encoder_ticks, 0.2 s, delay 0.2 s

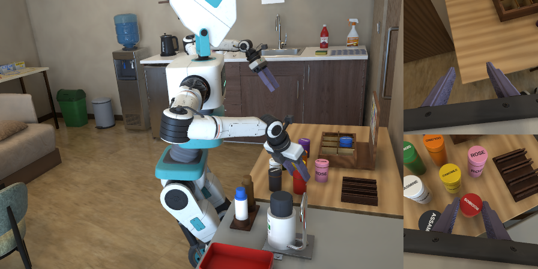R joints 72 93 -86 126 -89 46 -14, 412 -305 870, 39 39 -83, 70 -72 0, 49. L joints 56 120 -50 132 -70 51 -3, 371 395 1010, 54 -20 -82, -34 -94 0, 70. Torso joints 324. Base. Camera 262 -1450 1459, -14 93 -35, 99 12 -8
2872,3103,1068,3479,1032,2569,1884,49,2682,3412,1475,3552,1253,2623,2009,70,324,0,0,2048

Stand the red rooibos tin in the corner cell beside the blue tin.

2886,3107,1090,3485,1050,2598,1887,36,2683,3413,1473,3552,1254,2623,2008,70,324,0,0,2048
